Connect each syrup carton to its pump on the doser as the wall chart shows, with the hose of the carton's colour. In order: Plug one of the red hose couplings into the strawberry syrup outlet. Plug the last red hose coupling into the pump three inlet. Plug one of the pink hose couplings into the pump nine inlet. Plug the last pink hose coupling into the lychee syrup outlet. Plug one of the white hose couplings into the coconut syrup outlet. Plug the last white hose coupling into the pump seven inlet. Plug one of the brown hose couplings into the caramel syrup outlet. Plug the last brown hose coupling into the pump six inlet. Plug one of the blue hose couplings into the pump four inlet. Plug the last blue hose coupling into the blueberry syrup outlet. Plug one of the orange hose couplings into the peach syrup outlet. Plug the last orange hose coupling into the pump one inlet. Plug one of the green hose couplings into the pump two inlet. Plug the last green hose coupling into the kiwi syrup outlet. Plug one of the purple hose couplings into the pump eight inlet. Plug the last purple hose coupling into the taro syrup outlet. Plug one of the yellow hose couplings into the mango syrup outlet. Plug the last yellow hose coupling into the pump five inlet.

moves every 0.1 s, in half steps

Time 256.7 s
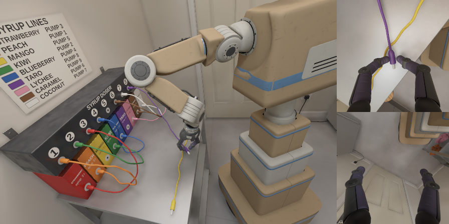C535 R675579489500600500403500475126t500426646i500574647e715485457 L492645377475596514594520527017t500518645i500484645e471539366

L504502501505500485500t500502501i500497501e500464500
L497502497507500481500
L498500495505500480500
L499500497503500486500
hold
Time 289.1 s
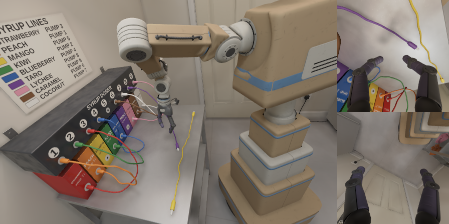C535 R675579489500600500403500475126t500426646i500574647e715485456 L470627398485599494568506427045t500531646i500470647e474516367

L509508486505478493500i500501500
L512510485505476493500
L512510485506476494500
L512508485506478494500
L512508485506478494500
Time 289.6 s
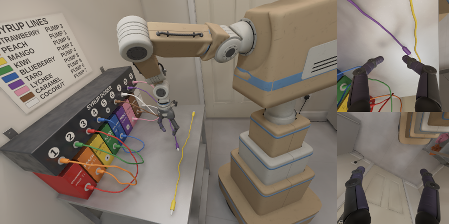C535 R675579489500600500403500475126t500426646i500574647e715485456 L473630394492600496582505443043t500530646i500471647e475515365

L512508485506476494500
L512510485506476494500
L512510485506478494500
L512508485506478494500
L512508485508476494500
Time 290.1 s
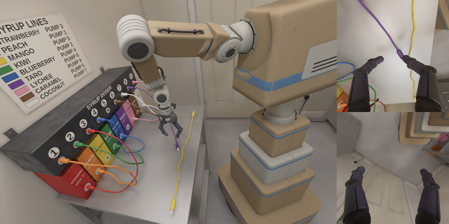C535 R675579489500600500403500475126t500426646i500574647e715485456 L476633391498600501593503462043t500530646i500471647e476514363

L512510485508474496500
L513512481508472494500
L516512480510470495500
L514510484510472497500
L510506489507480498500
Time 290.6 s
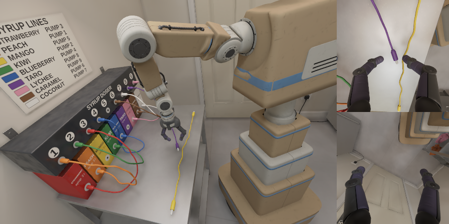C535 R675579489500600500403500475126t500426646i500574647e715485456 L479637387500600508599501487043t500530646i500471647e477514361

L506502494
L503500497503498499500
hold
L503496499500500500500
hold
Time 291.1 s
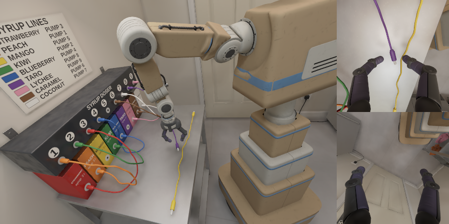C535 R675579489500600500403500475126t500426646i500574647e715485456 L480637386501599510600500491043t500530646i500471647e477514360

hold
L501498498
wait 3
L499514497500498500500t500496500i500505500
L492530497
L491532497500496500500t500496500i500505500
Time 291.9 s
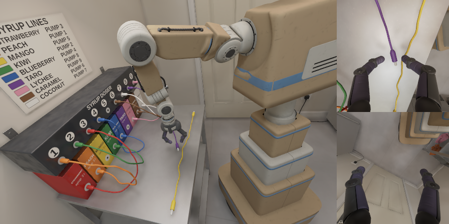C535 R675579489500600500403500475126t500426646i500574647e715485456 L479641386501599510600500492037t500527646i500474647e475518361

L492524497t500496500i500505500
L495514496t500496500i500505500
L499510497t500496500i500505500
L501506498t500496500i500505500
L501504498t500496500i500505500
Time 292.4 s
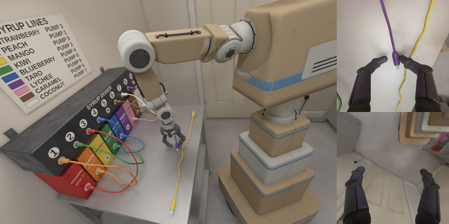C535 R675579489500600500403500475126t500426646i500574647e715485456 L477646386501599510600500494024t500521646i500481647e474522362

L501504498t500501500i500505500
L503504499i500505500
Li500505500
Li500505500
L503500499i500505500
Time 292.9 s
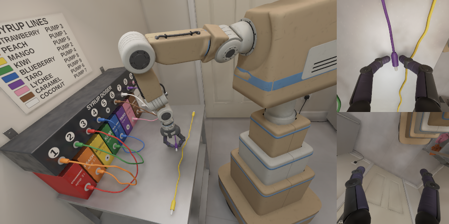C535 R675579489500600500403500475126t500426646i500574647e715485456 L477646386500599510600500494018t500522646i500487646e473523363

Li500505500
Li500504500
L503498499t500501500i500504500
L503496499i500504500
Li500501500
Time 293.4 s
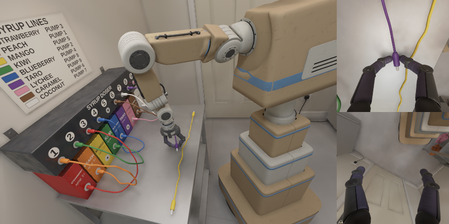C535 R675579489500600500403500475126t500426646i500574647e715485456 L477646386501599510600500494014t500523646i500492646e473522363

L503498499t500493498i500508496
L503500499t500487496i500516491
L503500499t500483494i500521488
hold
hold
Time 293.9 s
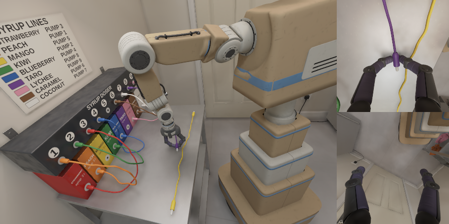C535 R675579489500600500403500475126t500426646i500574647e715485456 L477647386501599510600500494010t500521645i500494645e473523363

hold
L501498498
L501494498
L501488498
L503484499
L503484499
hold
